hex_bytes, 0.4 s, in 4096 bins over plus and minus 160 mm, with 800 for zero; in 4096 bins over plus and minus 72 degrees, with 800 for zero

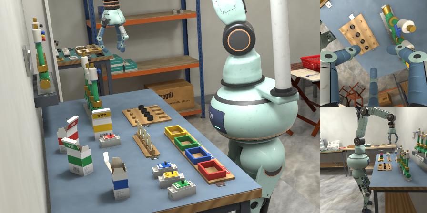R -194 274 1645, -1 100 0, -73 -1 68, 59, tips 0 -37 147, 33 19 146, -33 19 146. Base. Camera 574, -2 30 95, 100 8 0

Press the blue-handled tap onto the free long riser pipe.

79F7D07F1800800800954800800800800800800800800800800800800
